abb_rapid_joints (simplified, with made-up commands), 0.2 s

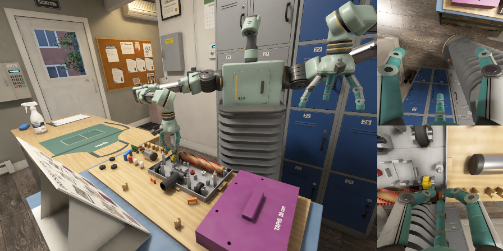R joints 60 78 -64 135 -133 112 -14, 320 -354 71, -1 0 -100, -84 -55 0, 19, tips 0 -19 146, 16 9 146, -13 8 143. L joints 127 52 -97 127 -97 115 -41, 342 226 288, 0 0 -100, 21 -98 0, 142, tips 0 82 147, 71 -41 147, -71 -41 147. Torso joints 369. Base. Camera 1006 -72 445, -91 -26 -34, -24 97 -7
T_ROB_R: MoveAbsJ [60.1,77.6,-64.3,134.5,-133.1,112.0,-14.2], v10, fine, tool0;
T_ROB_R: g_MoveTo 19.1;
T_ROB_R: Set_thumb [0.0,-18.8,146.3];
T_ROB_R: Set_index [15.9,9.3,146.1];
T_ROB_R: Set_middle [-12.8,8.5,143.1];
T_ROB_L: MoveAbsJ [126.6,51.6,-97.0,126.8,-97.4,115.3,-41.3], v10, fine, tool0;
T_ROB_L: g_MoveTo 142.1;
T_ROB_L: Set_thumb [0.0,82.0,146.6];
T_ROB_L: Set_index [71.1,-41.0,146.5];
T_ROB_L: Set_middle [-71.1,-41.0,146.5];
Set_torso [369.1];
Set_base [0.0,0.0,0.0];

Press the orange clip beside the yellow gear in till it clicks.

T_ROB_R: MoveAbsJ [59.0,77.5,-64.8,133.8,-134.0,110.4,-14.0], v30, fine, tool0;
T_ROB_R: g_MoveTo 23.7;
T_ROB_R: Set_thumb [0.0,-19.0,146.3];
T_ROB_R: Set_index [15.3,9.1,146.2];
T_ROB_R: Set_middle [-19.8,10.4,148.1];
T_ROB_L: MoveAbsJ [126.5,51.3,-97.1,126.4,-97.5,115.4,-41.4], v10, fine, tool0;
